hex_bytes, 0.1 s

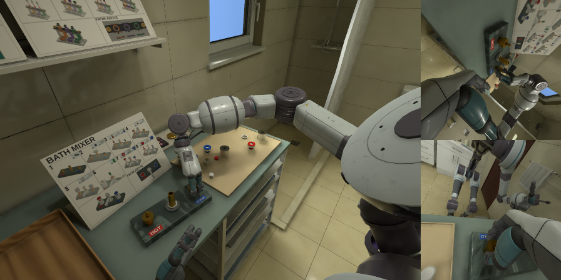R -73 633 610, 1 100 1, 26 1 -97, 28, tips 22 35 152, 34 80 154, 9 88 154. L -59 532 334, 51 -52 68, 4 -78 -63, 119, tips 21 14 152, 30 -130 154, 6 -130 154. Base. Camera 1504, -1 56 83, 100 1 0

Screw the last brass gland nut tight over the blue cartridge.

80480C803801805A99E30800800800800800800800800800800800800800800800000800800800800800800800800800800800800
